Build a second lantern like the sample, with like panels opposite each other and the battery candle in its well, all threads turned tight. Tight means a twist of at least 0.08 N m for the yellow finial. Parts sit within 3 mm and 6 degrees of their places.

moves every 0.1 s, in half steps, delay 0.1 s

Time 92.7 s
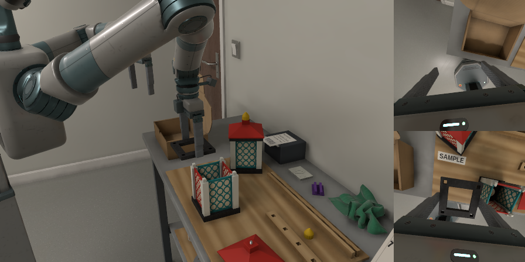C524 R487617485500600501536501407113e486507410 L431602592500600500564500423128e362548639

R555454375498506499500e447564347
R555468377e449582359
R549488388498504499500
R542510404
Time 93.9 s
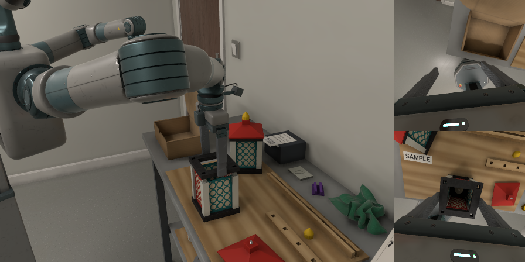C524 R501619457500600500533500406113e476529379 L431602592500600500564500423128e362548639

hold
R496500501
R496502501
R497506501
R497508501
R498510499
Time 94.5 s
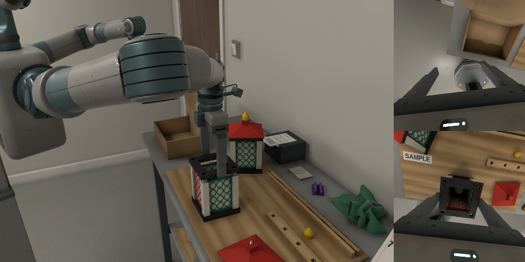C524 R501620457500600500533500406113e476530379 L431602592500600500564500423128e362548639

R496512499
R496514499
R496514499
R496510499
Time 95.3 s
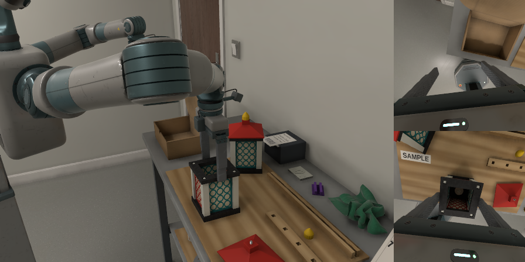C524 R501623457500600500533500406113e477531379 L431602592500600500564500423128e362548639

hold
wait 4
R496498499500500500515
hold
hold
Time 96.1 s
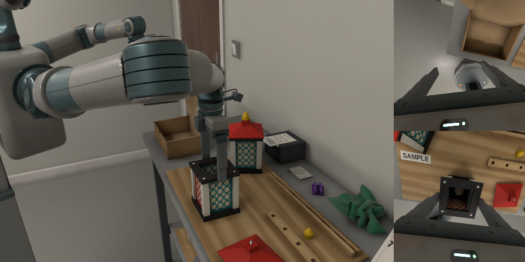C524 R501623457500600500533500406128e477531379 L431602592500600500564500423128e362548639

hold
R496494501
R496480501
R499464497
R505454478e483524474
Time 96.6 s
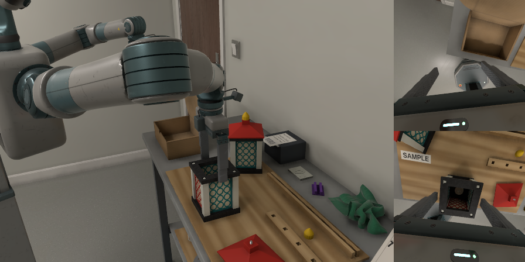C524 R501622457500600500533500406128e477530379 L431602592500600500564500423128e362548639

R510452459500498500500e474546456
R516458442500496500500e464532453
R521474427500494500500e453484462
R525490413500494500500e446450471
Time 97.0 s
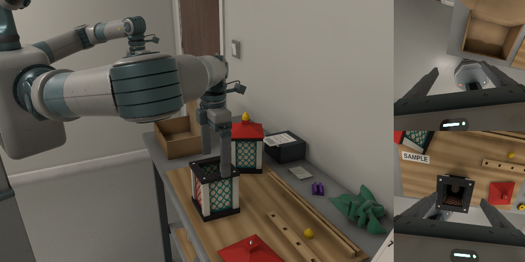C524 R503615450500600501534500406128e472534372 L431601592500600500564500423128e362548639

R526502401500492500500e439436473
R534508385498492499500
R538512371498490499500
R542514362498490499500
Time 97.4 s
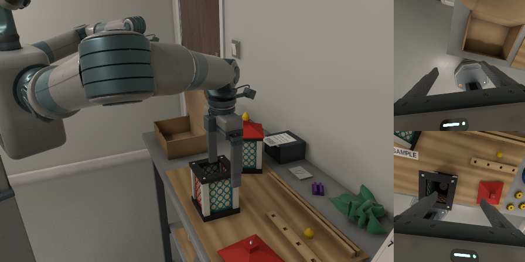C524 R509616435500600500539500408128e462524368 L431602592500600500564500423128e362548639

R542518358500490500500
R541524360498490499500
R538534369498490499500
R532550389498490499500
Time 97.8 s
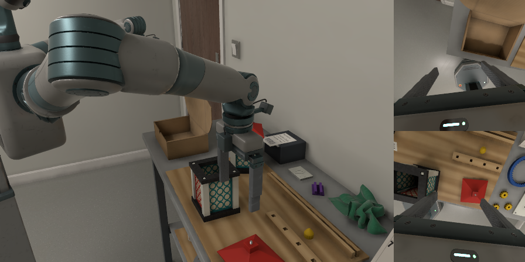C524 R516620414500600501543501410128e454520364 L431602592500600500564500423128e362548639

R524564415498492499500
R515570444
R509566465499496497500
R503554482
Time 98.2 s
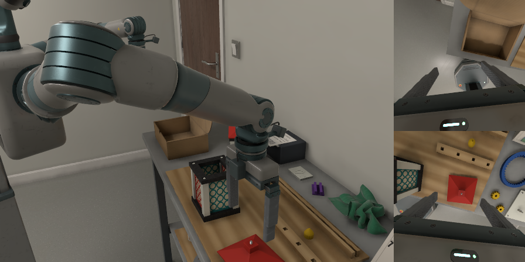C524 R520630403499600501547501412128e455524363 L431602592500600500564500423128e362548639

R500538492
R499522497
hold
hold
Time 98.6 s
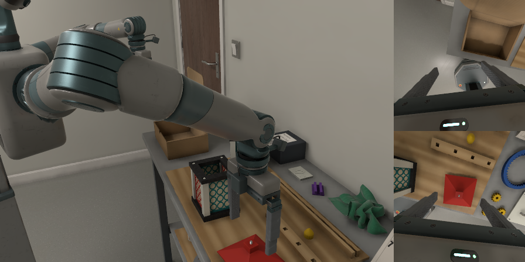C524 R520635402500600500547500412128e456526363 L431602592500600500564500423128e362548639

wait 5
R497496501
hold
hold
R497510501500500500460
R497526501500500500460
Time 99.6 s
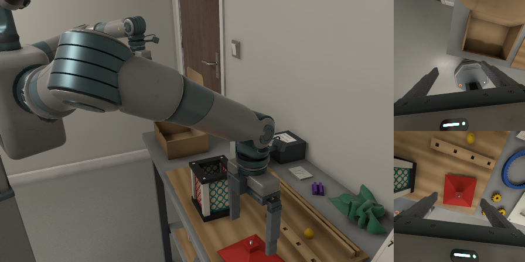C524 R520635402500600500547500412128e456526363 L431602592500600500564500423128e362548639

R497544501500500500460
R497552501500500500461
R495548503
R496538501
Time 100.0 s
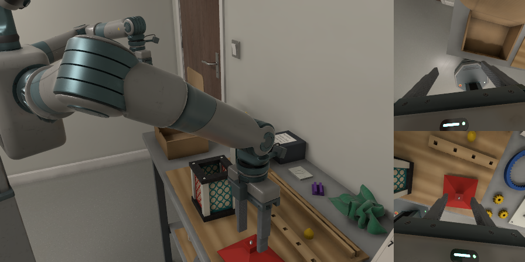C524 R520642402500600500547500412051e459529364 L431602592500600500564500423128e362548639

R497522501
hold
hold
hold
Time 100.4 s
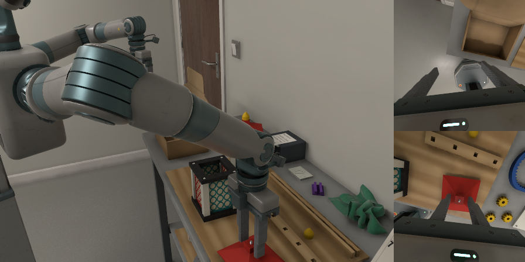C524 R520646403500600500547500412051e460531364 L431602592500600500564500423128e362548639

hold
R498498499500500500465
hold
hold
hold
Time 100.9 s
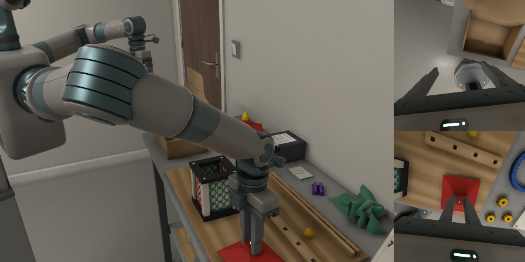C524 R520646403500600500547500412025e460531364 L431602592500600500564500423128e362548639

R496494501
R496480501
R496460501
R496426507
R493398515501502498500
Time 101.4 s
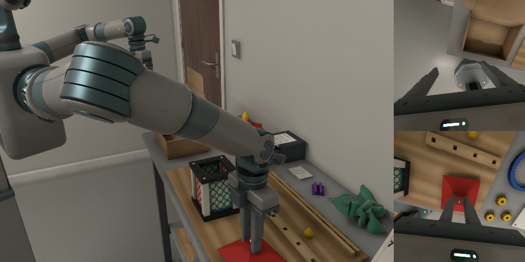C524 R520642403500600500547500412025e459529364 L432602592500600500564500423128e362548639

R489374530500506500500
R481364547500508500500
R472370571500510500500e482462505
R465382592500510500500
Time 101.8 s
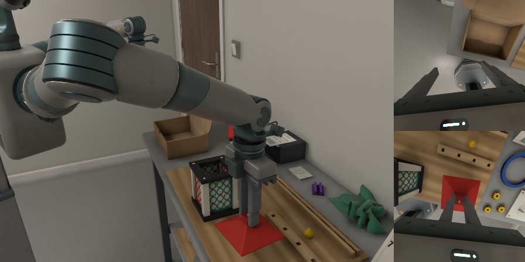C524 R518623408500600500544500410025e454520364 L431602592500600500564500423128e362548639

R459404613500510500500
R455422626499510502500
R452442636501510503500
R450456642501510503500
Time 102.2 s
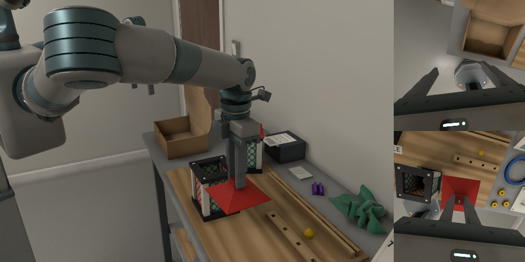C524 R512610426500600499539499408025e456518366 L431602592500600500564500423128e362548639

R450466642502510501500e569520542
R450470635502510501500e570510551
R454480622502508501500e566496558
R461490605502506501500e556480561
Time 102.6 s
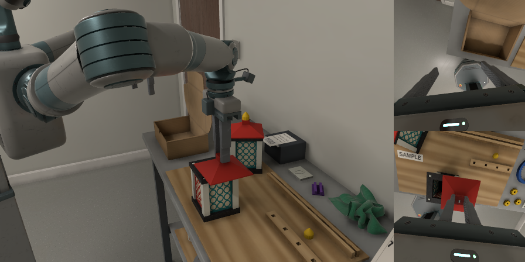C524 R505605447500600499535499406025e466519373 L431602592500600500564500423128e362548639

R471508579
R479522554
R487526529
R493522515
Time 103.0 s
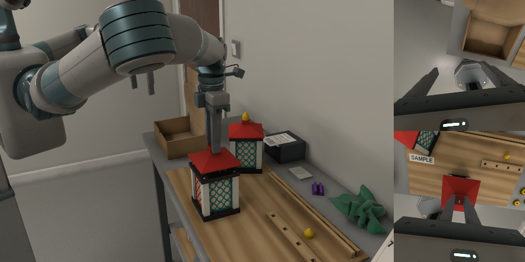C524 R501607457500600499533499406025e472517380 L431602592500600500564500423128e362548639

R496512505
hold
R496500501
hold
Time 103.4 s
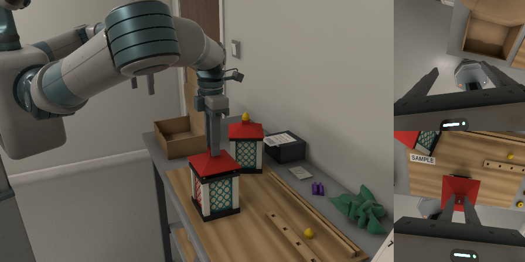C524 R501609457500600500533500406025e473518381 L431602592500600500564500423128e362548639

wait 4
R498498499
R498502499
R498504499
R498508499
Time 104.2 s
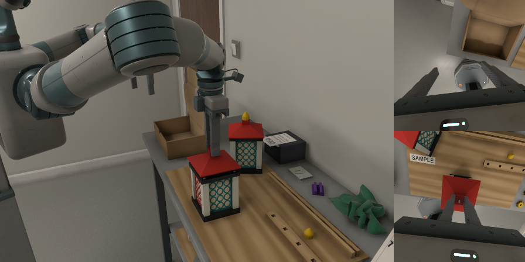C524 R501610457500600500533500406025e473518381 L431602592500600500564500423128e362548639

R498510499
R496510499
R496510499
R496510499
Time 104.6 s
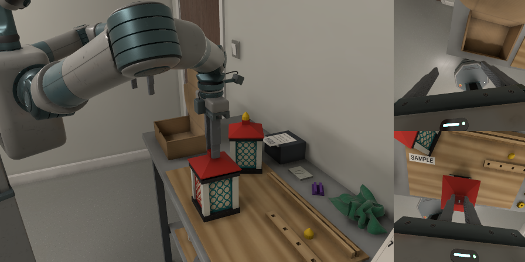C524 R501611457500600500533500406025e473519381 L431602592500600500564500423128e362548639

R496508499
hold
hold
hold
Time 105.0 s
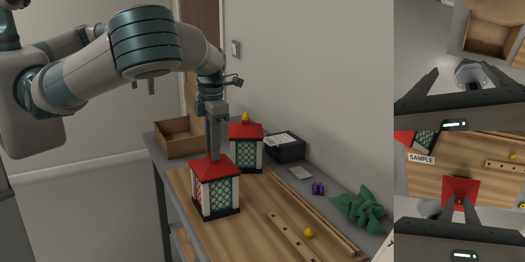C524 R501613457500600500533500406025e473519381 L431602592500600500564500423128e362548639

R498500499
hold
R498498499500500500500
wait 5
R496498501500500500520
hold
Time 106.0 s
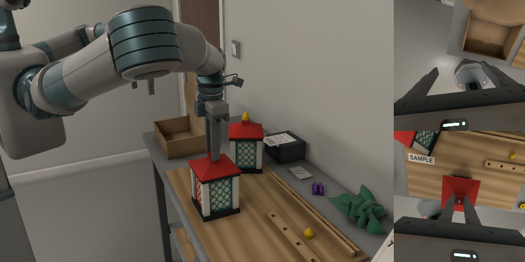C524 R501613457500600500533500406036e473520381 L431602592500600500564500423128e362548639

hold
hold
R498494499
R498478499
R501458498
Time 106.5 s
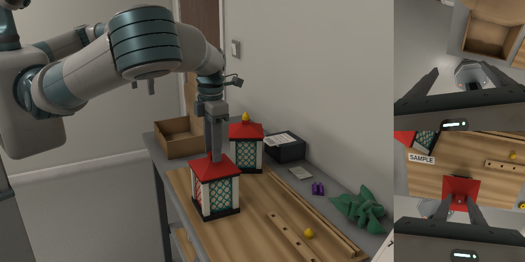C524 R501612457500600500533500406045e473519381 L431602592500600500564500423128e362548639

R514434488
R533424475
R563456459
R587504443
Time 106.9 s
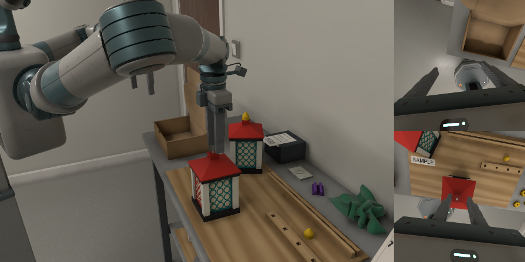C524 R505603455500600500533500406045e470517379 L431602592500600500564500423128e362548639

R605548432
R613570426
R613578424
R614580422
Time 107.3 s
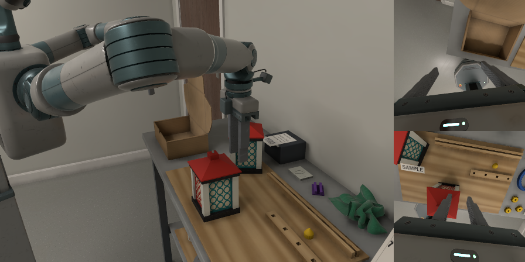C524 R522611445499600501533501406045e473526377 L432602592500600500564500423128e362548639

R613580424
R614580422
R614580422
R613580424
